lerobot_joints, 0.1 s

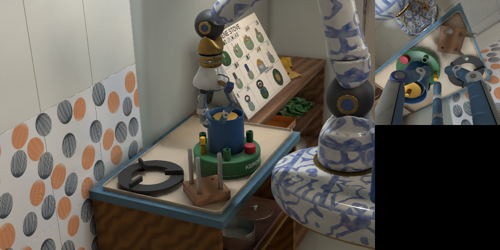R joints -10 5 -3 123 0 51 -19, 403 43 990, 1 0 -100, 90 44 1, 33, tips 0 -25 146, 21 13 147, -22 12 147. Torso joints 521. Base. Camera -292 1380 1610, 46 -80 -39, -88 -48 -6
{"j1.pos": -10.4, "j2.pos": 5.0, "j3.pos": -3.2, "j4.pos": 123.3, "j5.pos": 0.0, "j6.pos": 50.9, "j7.pos": -18.7, "grip.pos": 24, "thumb_x.pos": 0.0, "thumb_y.pos": -24.8, "thumb_z.pos": 146.4, "index_x.pos": 21.3, "index_y.pos": 12.5, "index_z.pos": 146.7, "middle_x.pos": -21.6, "middle_y.pos": 12.1, "middle_z.pos": 146.5, "t1.pos": 520.7, "forward.pos": 0.0, "left.pos": 0.0, "turn_left.pos": 0.0}

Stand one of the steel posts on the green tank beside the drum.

{"j1.pos": -15.1, "j2.pos": 6.5, "j3.pos": 1.0, "j4.pos": 122.8, "j5.pos": -0.3, "j6.pos": 50.1, "j7.pos": -15.8, "grip.pos": 24, "thumb_x.pos": 0.0, "thumb_y.pos": -24.8, "thumb_z.pos": 146.4, "index_x.pos": 21.8, "index_y.pos": 12.8, "index_z.pos": 146.7, "middle_x.pos": -22.1, "middle_y.pos": 12.4, "middle_z.pos": 146.5, "t1.pos": 520.7, "forward.pos": -0.1, "left.pos": 0.0, "turn_left.pos": 0.0}
